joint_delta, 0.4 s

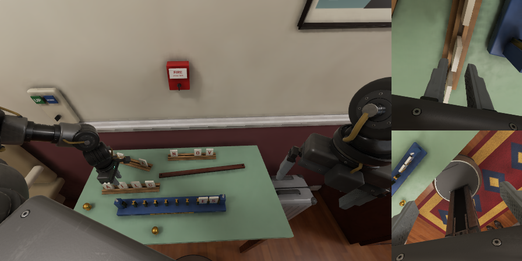R joints 141 23 -112 138 -54 31 -144, 362 -151 469, 0 0 -100, -18 -98 0, 110. L joints 82 75 -124 111 -50 -16 54, 341 496 104, 0 0 -100, -92 -39 0, 24. Torso joints 907. Head 20 45. Camera 146 28 786, 66 24 -71, 34 -94 0

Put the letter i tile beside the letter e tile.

R500500499499500500499500 L469481497476533496493500
